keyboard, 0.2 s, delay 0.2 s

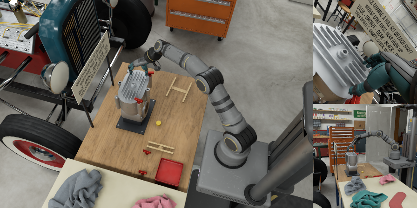R -85 1017 888, -6 100 0, -99 -6 12, 67, tips 15 -1 105, 20 79 106, 5 78 105. Base. Camera 2028, 1 83 56, 100 -1 0

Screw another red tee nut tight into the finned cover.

> d6 r6 s9 x13 thumb -1 0 0
